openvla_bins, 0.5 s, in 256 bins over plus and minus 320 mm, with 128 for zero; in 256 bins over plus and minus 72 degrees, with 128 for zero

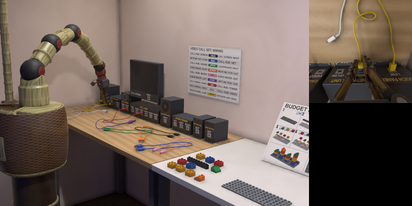R -352 -7 2823, 15 93 32, -62 -16 77, 18. Base. Camera 1451, 0 -98 -21

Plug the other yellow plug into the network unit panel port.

130 128 129 128 128 127 0 128 128 128
